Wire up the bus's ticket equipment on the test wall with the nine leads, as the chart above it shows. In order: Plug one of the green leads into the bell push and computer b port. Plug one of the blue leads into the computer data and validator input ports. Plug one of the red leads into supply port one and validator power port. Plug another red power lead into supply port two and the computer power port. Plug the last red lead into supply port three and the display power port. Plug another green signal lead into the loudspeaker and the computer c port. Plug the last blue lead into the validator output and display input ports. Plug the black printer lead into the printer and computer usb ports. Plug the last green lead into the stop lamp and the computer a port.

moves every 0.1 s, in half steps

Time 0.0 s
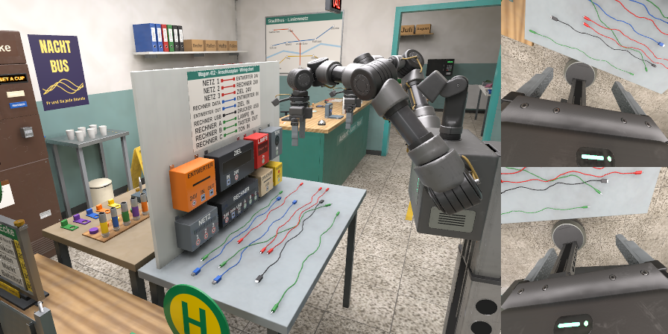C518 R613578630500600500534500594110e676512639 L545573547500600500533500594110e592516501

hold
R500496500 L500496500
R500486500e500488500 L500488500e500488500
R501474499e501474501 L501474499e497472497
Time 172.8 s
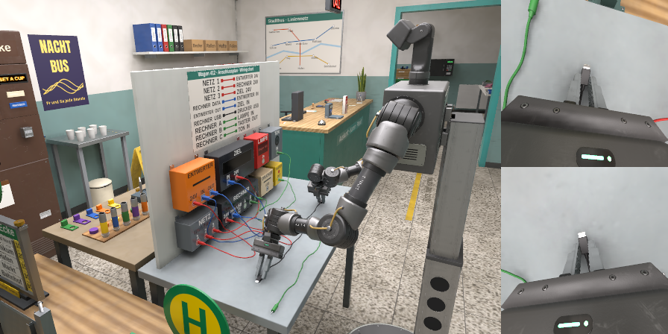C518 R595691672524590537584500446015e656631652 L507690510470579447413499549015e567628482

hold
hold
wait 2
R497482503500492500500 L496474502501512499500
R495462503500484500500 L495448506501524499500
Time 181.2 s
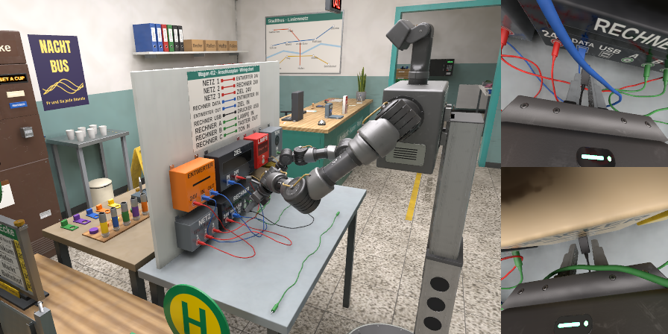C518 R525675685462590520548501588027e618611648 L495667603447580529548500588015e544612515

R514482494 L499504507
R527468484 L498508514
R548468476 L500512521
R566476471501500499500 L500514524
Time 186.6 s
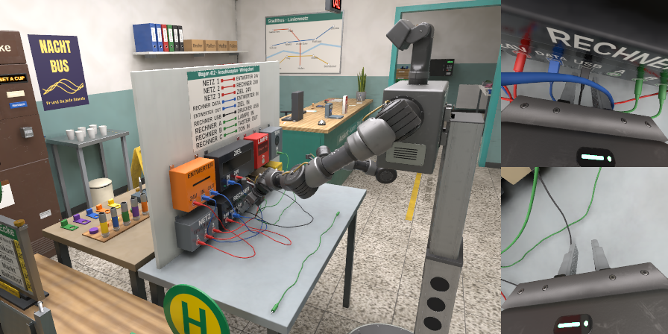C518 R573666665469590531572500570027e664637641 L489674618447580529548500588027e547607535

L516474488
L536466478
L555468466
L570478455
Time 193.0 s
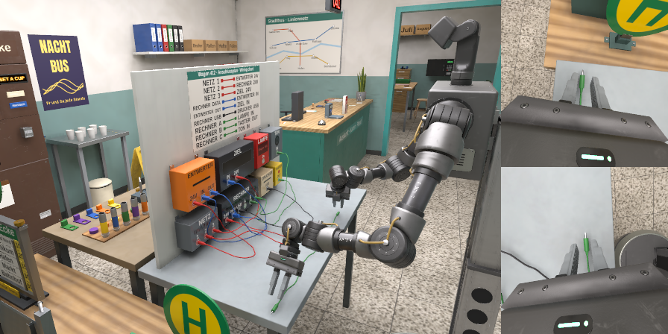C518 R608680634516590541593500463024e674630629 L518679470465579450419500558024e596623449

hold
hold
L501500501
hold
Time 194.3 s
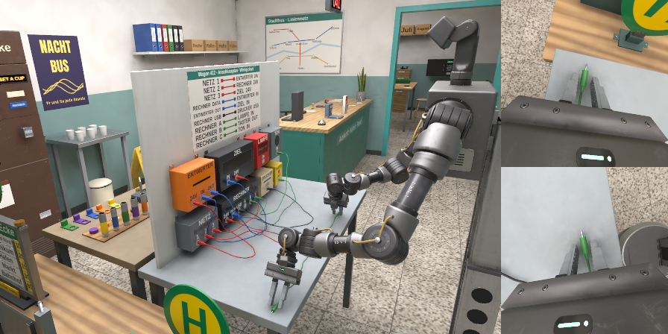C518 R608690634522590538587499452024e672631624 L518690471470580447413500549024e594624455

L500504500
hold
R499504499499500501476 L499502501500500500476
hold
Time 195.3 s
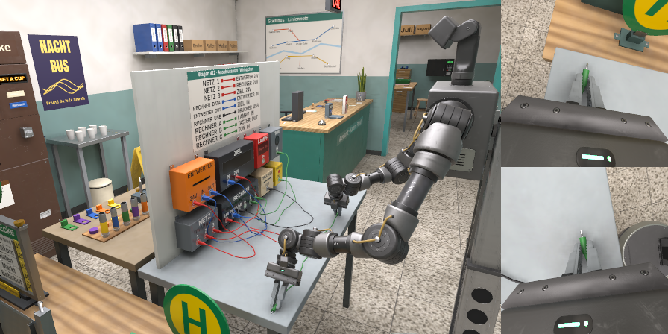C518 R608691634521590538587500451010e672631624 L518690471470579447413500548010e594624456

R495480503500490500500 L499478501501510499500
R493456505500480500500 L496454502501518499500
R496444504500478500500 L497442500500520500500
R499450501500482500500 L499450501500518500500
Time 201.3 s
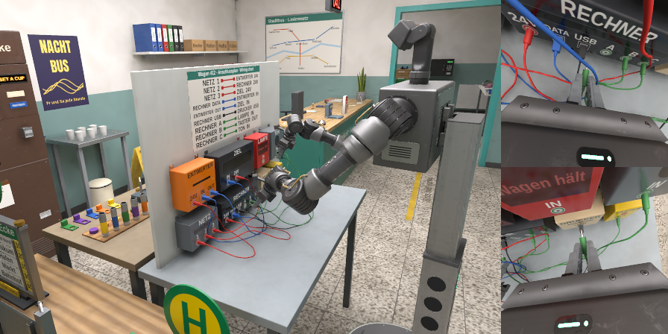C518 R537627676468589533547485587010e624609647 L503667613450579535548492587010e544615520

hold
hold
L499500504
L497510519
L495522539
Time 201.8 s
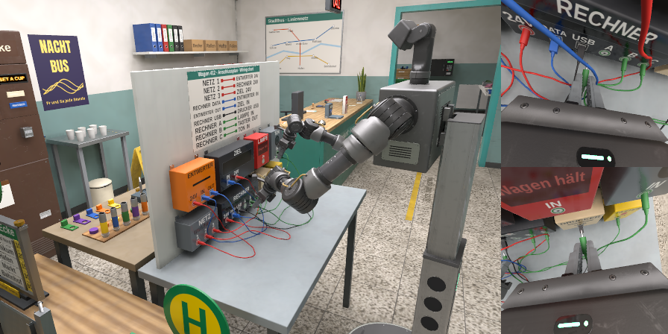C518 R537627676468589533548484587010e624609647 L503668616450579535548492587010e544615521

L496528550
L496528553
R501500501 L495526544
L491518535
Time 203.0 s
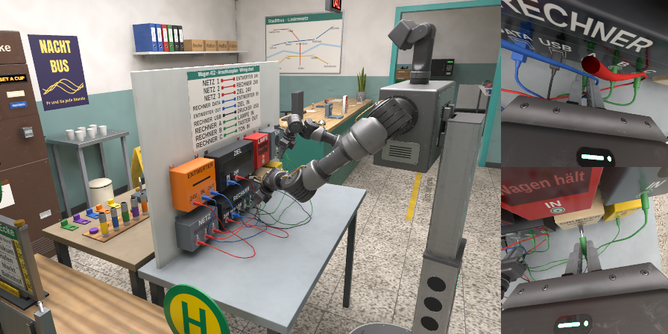C518 R537627676468589533548485587010e624609647 L499675628450579535548492588010e545611537

L492502509
L484502512
L480502514
L481500512
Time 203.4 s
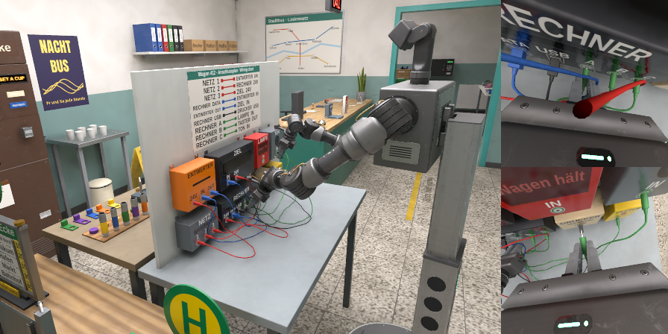C518 R538627676468589533548485587010e624609647 L496675630450579534548492587010e545610540

L482500514500500500500
L481500512
L480500514
L477500514
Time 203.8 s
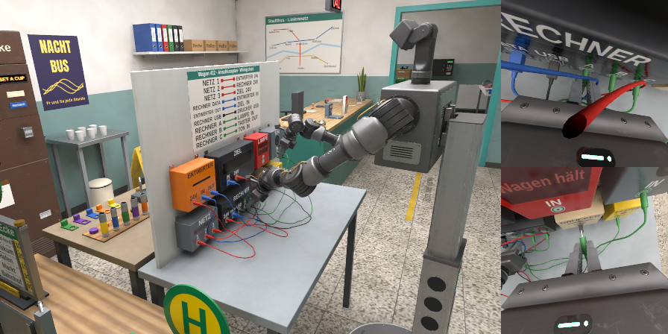C518 R538627676468589533548484587010e624609647 L495675631451580534548493587010e546609543

L481500512
hold
hold
hold
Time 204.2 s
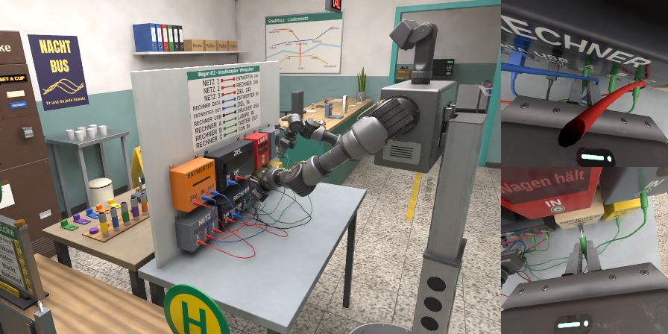C518 R538627676468589533548485587010e624609647 L495675631451580534548493587010e546608543

L492500506
L500500503
L501500501
hold
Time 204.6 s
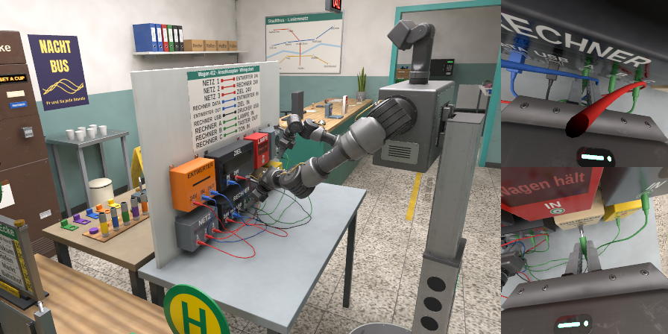C518 R537627676469589533548485587010e624609647 L495675631450579534548492588010e545609542

hold
hold
hold
L500500500
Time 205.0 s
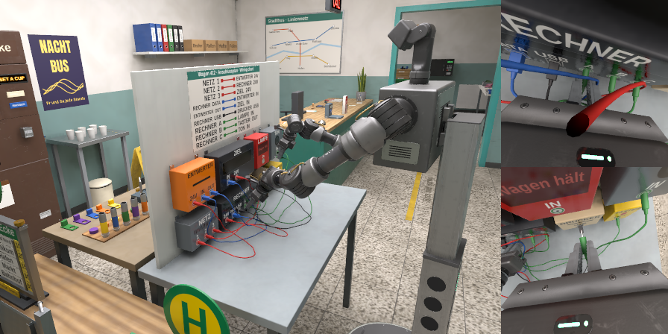C518 R537627676468589533548485587010e624609647 L495675631450579534548492588010e545609542

hold
hold
hold
L500500500500500500513
hold
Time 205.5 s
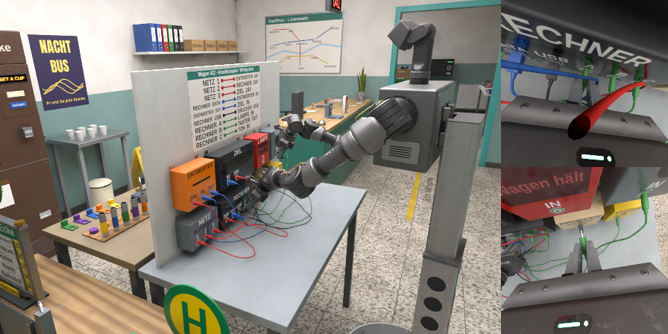C518 R537627676468589533548485587010e624609647 L495675631450579535548492587015e545609541

hold
hold
hold
R494504500 L513488498
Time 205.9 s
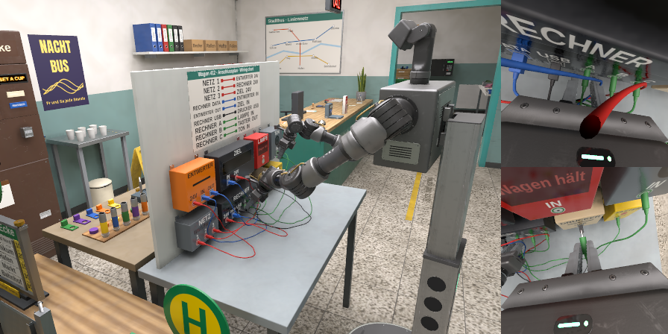C518 R537627676468589533547485587010e624609647 L495674630450579535548492587022e545609541

R489506498 L528470490
R483506492 L544466475
R478508488 L557472460
R477510487 L572482449
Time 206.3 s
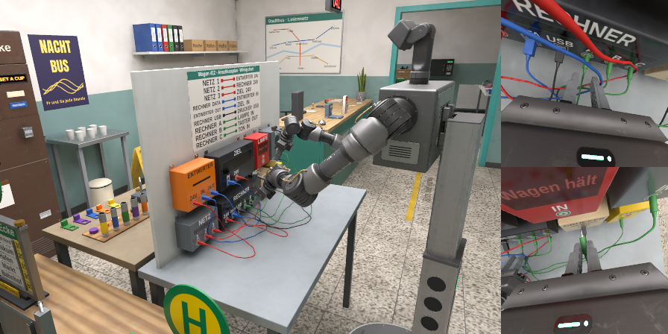C518 R533629675469589533548484587010e622607647 L505668624450579535548492587023e546614532

R478508488 L581490446
R477508490 L586494443e518530435
R481508491 L585494444
R484506494 L586494443
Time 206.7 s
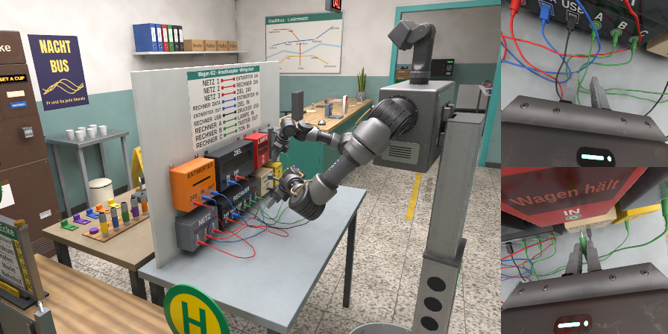C518 R529631673469589533547484587010e620604647 L523667613450579535548492587023e549620518

R486504498 L587496441
R487502499 L576496448499492501500
R490502499 L560496457499482501500
R490502502 L538498472500474500500
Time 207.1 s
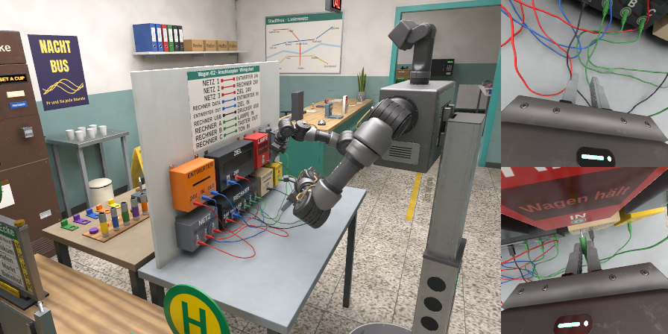C518 R526632673468589533548484587010e618602647 L537666602447579531541492591023e552623510

R490504505 L516500485499468499500
R490502505 L503500494499468499500
R493502505 L501500496500474500500
R496498502 L498500496500484500500
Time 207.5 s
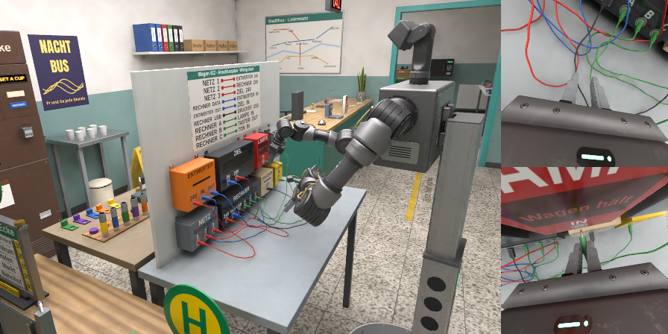C518 R524632674468589533548485587010e617600647 L538666601442579519521492597023e553624514

R497498500 L500500497500494500500
hold
hold
hold
R495500503
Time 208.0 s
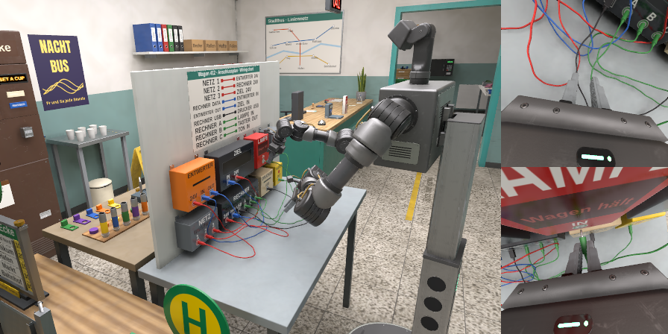C518 R524632674468589533547485587010e616600647 L538666600442579518520492598023e553624515

R485498508
R479498511
R479500511
R482500511
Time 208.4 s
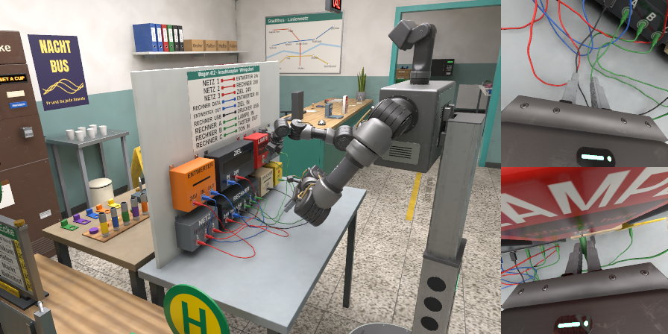C518 R521632675469589533547484587010e613595647 L538666600442579518520492598023e553624515

R485500508
R484500509
R481500512
hold
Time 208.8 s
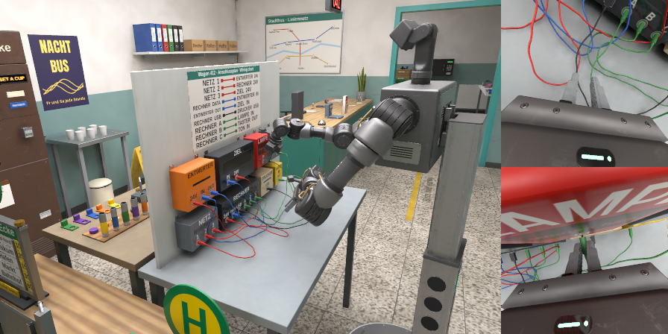C518 R521632675470590532547484587010e612593647 L539665600442579518520492598023e553624515

R482500511
hold
hold
R496498502
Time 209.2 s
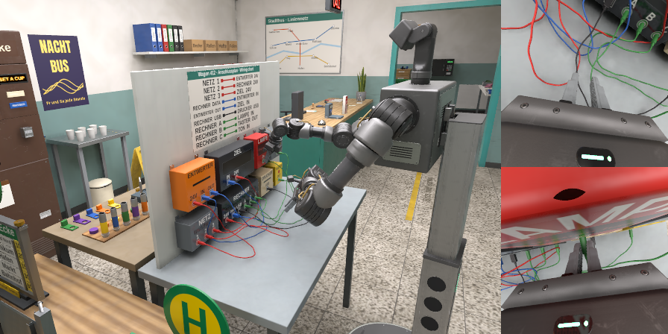C518 R520632676470590533547484587010e611592647 L539665600442579518520492598023e553624515

R504498498
hold
R504498498
R504498498500500500500
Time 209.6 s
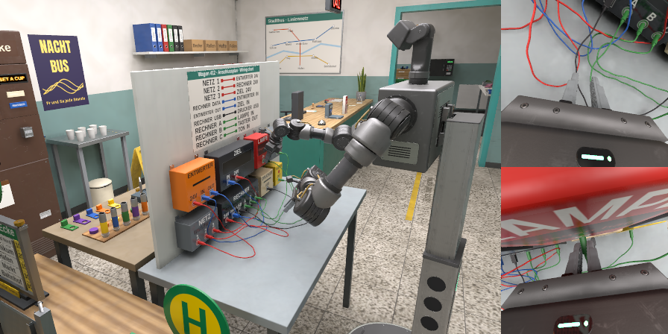C518 R520632676468589533548485587010e613595647 L538666601442579518520492598023e553624515

hold
R501498499500500500500
hold
hold
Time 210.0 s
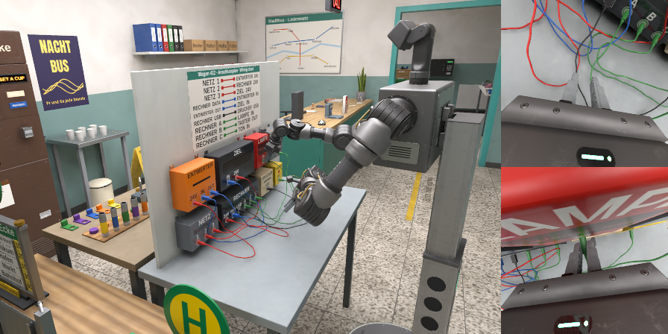C518 R520632676468589533548485587010e613595647 L538666601442579518520492598023e553624515

hold
R501500499
hold
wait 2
R501498499500500500513
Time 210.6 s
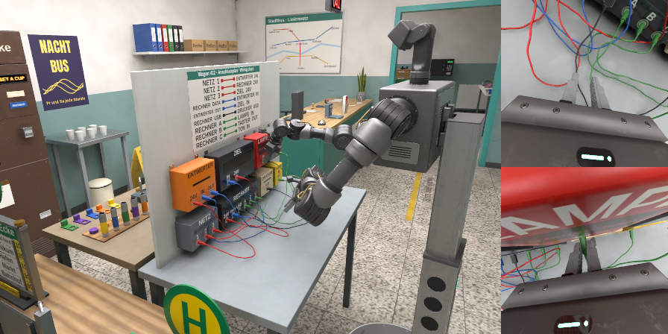C518 R520632676468589533548485587010e613595647 L538666601442579518520492598023e553624515

hold
hold
R500500500
R500500500 L500498500500500500537
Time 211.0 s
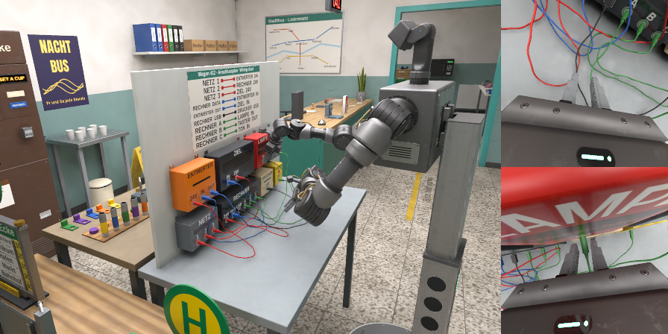C518 R520632676468589533548485587023e613595647 L538666600442579518520492598023e553624515

R514492494499500499500 L503494500
R534478483500500497500 L508486497500502503500
R562474475 L514474494499502504500
R586478473 L518464489499504507500
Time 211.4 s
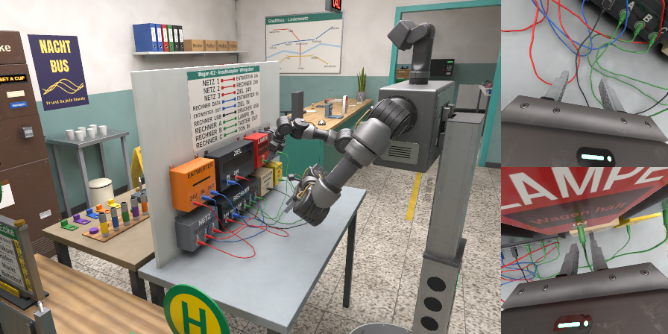C518 R526628673469589533547484587023e617601646 L539663600441579519521493597060e553623514

R599488468500504506500 L522460487498504509500
R601498462502506513500 L522456487498504509500
R600506455504508517500 L523456489498504509500
R596508449504510520537 L525454487498504509500
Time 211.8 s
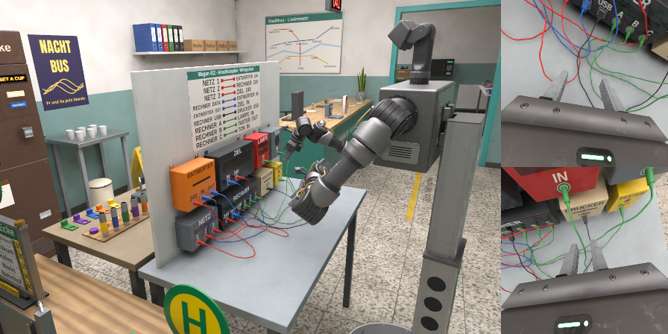C518 R547627665463586536552487585023e633619642 L544654597437575520525495597060e551622515

R595510448504512522500 L523454486498506509500
R594510450504512522500 L525454487499506507500
R596510449504510522500e602536527 L522458490502508504500
R596510449503510524500 L519464493506512503500
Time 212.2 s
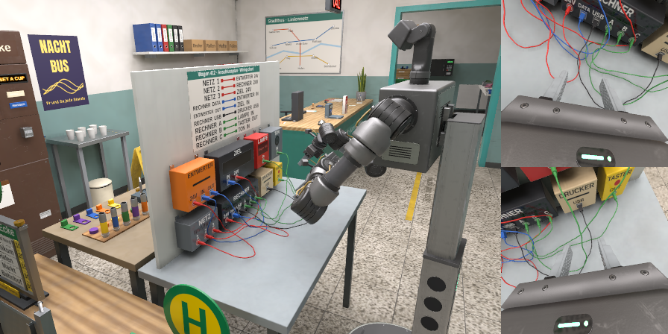C518 R567629654452577542560493580056e655630645 L549644595435572523530497595060e551622515

R583508456501510520500 L515472495507510501500
R566508462501508514500 L512478495504508501500
R540506477500504508500 L507486498
R516504491 L501494499500502500500
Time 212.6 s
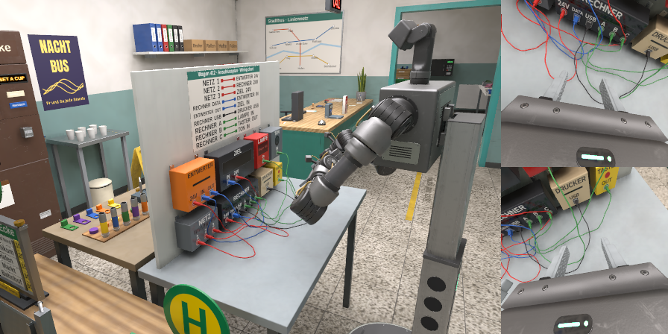C518 R581630646446570546565500576060e668630653 L552639593435571529536494593060e550621513

hold
hold
hold
R501500499
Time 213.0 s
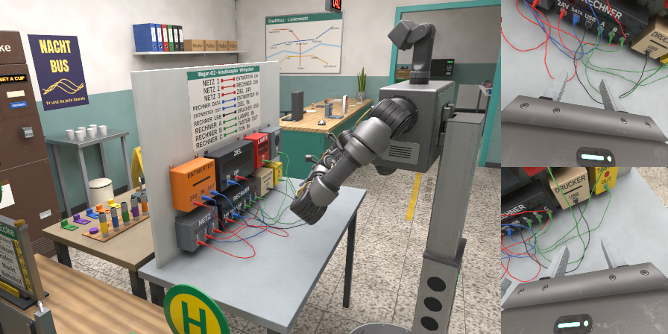C518 R581630646446570546565500576060e668630653 L552639593436571530536494593060e550621513

hold
R503500497
hold
hold
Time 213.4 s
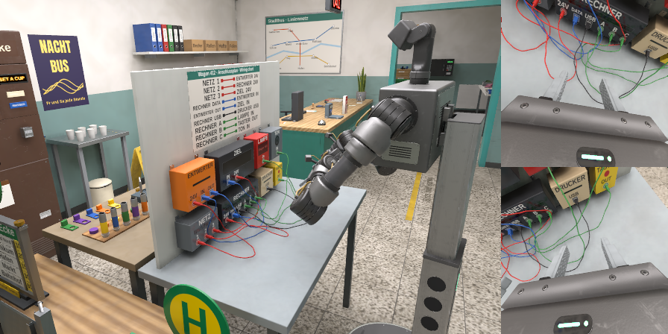C518 R582630645446570546565500576060e668630653 L552639593436571530536494593060e550621513

hold
hold
hold
hold
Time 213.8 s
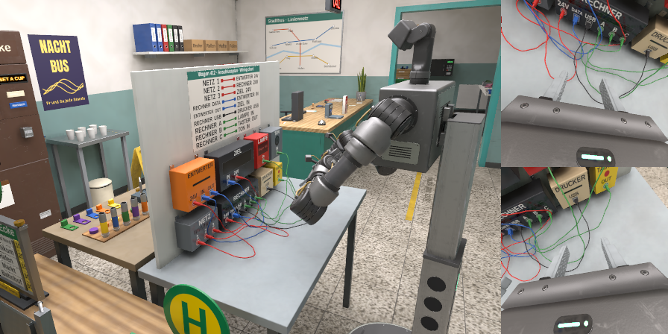C518 R582630645446570546565500576060e668630653 L552639593436571530536494593060e550621513

hold
hold
hold
hold
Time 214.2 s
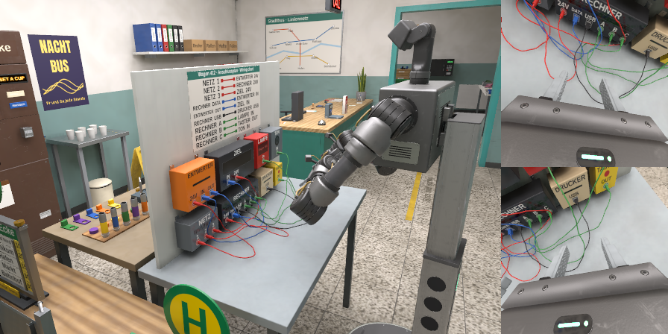C518 R582630645446570546565500576060e668630653 L552639593436571530536494593060e550621513

done
